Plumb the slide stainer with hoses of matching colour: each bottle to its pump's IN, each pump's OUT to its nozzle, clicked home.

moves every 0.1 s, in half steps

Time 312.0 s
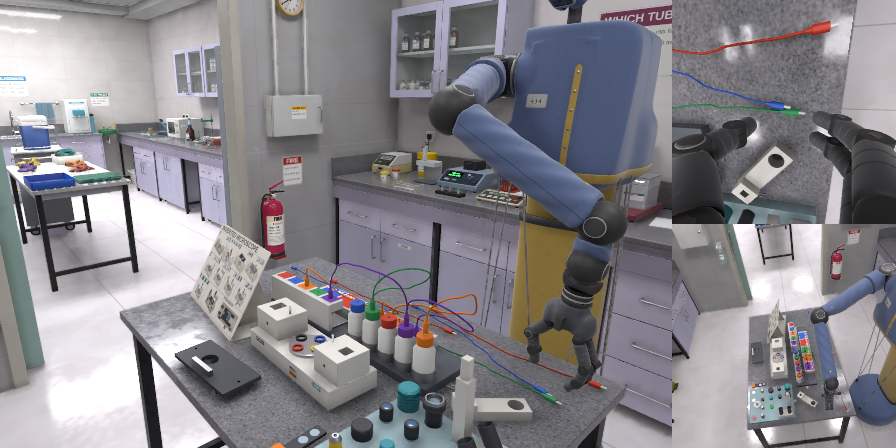C515 R622646480491599513557515419072t500452676i515547678m485546678e573506542

hold
R501498503
hold
hold
R495504509500498500500
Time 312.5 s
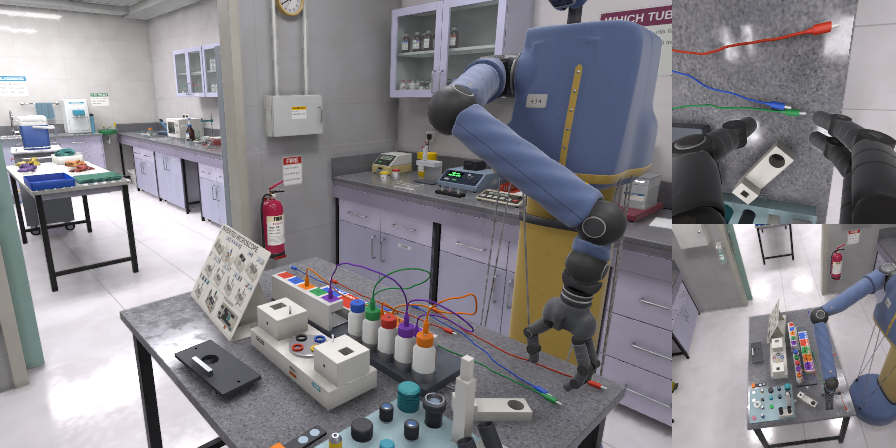C515 R622646480491599513557515419072t500452676i515547678m485546678e573505542

R489510517
R485518521498498499500
R482522522498496499500
R485528521500496500500
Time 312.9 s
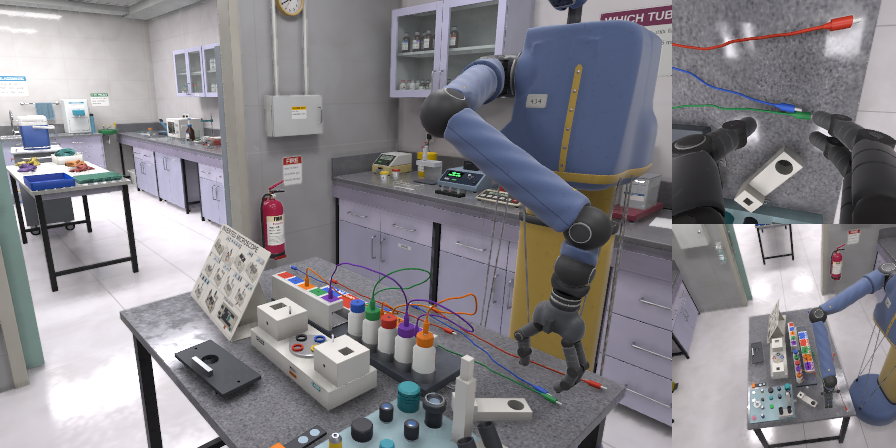C515 R618651485491599512559514421072t500452676i515547678m485546678e569507545

R488530519500496500500
R494534512
R496534507
R501528503
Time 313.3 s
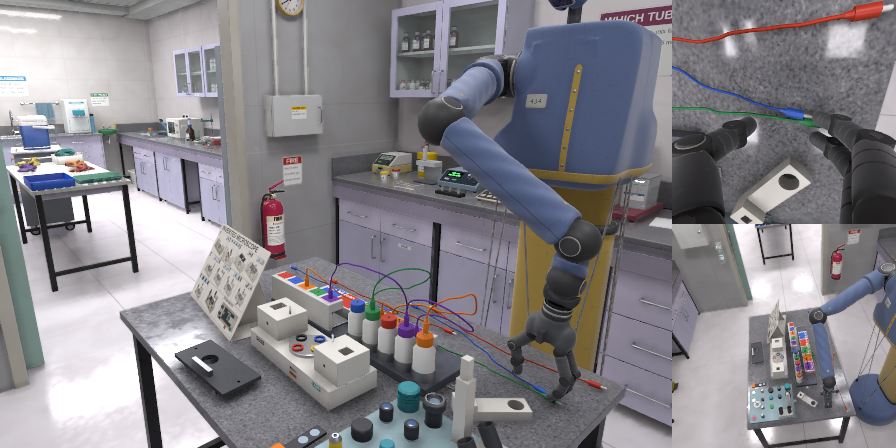C515 R616659487492599512560514422072t500452676i515547678m485546678e568512547

R502520501e508530502
R502510501
R501502503
hold
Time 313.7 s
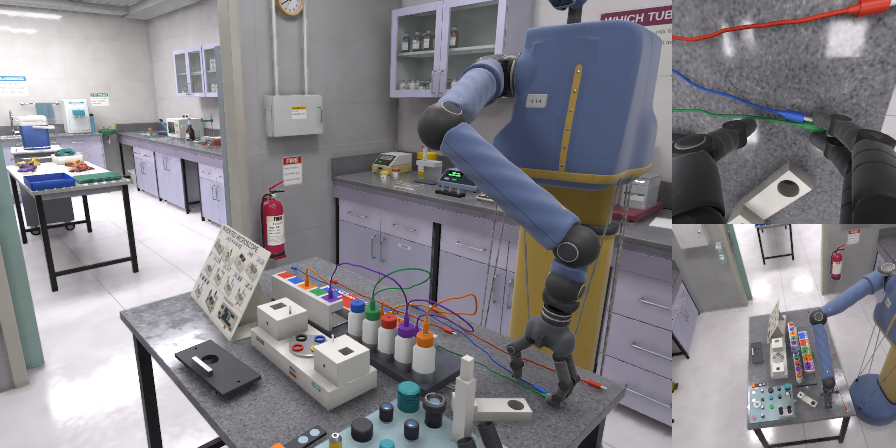C515 R616661487492599511560514422072t500452676i515547678m485546678e568516547

hold
R502502501
R502506501
Ri500500499m500501500
hold
